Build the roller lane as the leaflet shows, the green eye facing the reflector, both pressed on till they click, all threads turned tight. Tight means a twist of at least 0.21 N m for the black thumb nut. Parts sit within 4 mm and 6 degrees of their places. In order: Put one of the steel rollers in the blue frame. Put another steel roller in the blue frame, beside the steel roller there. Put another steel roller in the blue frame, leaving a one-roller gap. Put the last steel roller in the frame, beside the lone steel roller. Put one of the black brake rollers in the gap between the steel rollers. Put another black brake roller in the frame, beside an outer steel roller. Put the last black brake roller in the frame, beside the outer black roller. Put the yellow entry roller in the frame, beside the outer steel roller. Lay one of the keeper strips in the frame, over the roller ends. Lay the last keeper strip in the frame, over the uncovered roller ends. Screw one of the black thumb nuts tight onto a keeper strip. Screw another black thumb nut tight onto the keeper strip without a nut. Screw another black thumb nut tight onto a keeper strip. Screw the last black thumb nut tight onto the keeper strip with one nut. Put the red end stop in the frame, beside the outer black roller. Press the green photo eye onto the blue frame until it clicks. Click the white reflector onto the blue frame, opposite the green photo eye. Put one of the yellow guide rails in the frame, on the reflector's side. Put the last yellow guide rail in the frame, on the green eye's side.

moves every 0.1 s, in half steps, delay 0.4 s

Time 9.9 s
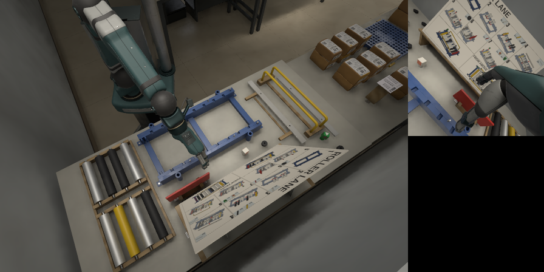C564 R486675318501600500562500422096t515488623i521606624m504606625e413589402

hold
R500496500
R500488500e500488500
R500478500e500476500
R500466500e501464498
R500456500e500458500
R500446500e498454504
R498446499e498456504
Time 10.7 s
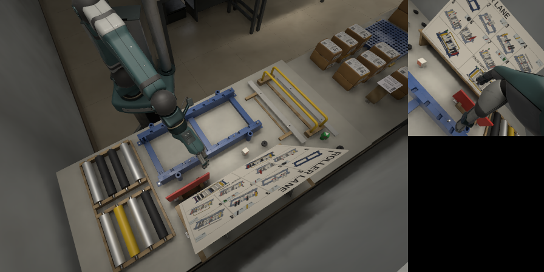C564 R486672318501600500562500422096t515488623i521606624m504606625e413587402

R498452499e499458502
R500456500e500458500
R500460500e500458500
R500460500e500458500
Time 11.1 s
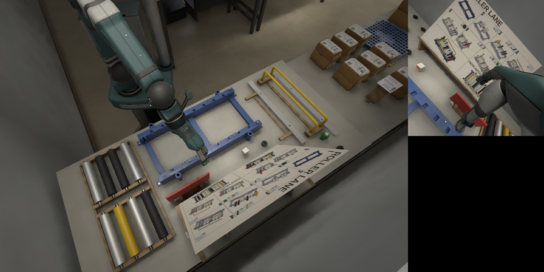C564 R486662318501600500562500422096t515488623i521606624m504606625e413578402

R500462500e500458500
R500458500e500458500
R500460500e500458500
R500458500e500458500
